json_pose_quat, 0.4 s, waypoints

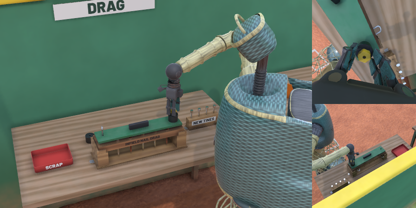R 487 -378 979, 0 0 -100, -12 -99 0, 44. Camera 27 1431 2116, 25 -82 -51, -96 -29 0
{"arm": {"position": [0.487, -0.378, 0.979], "rotation": [0.001, -0.998, 0.059, 0.002], "gripper": 0.044}}

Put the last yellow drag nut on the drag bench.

{"arm": {"rotation": [-0.001, -0.894, 0.449, 0.001]}}
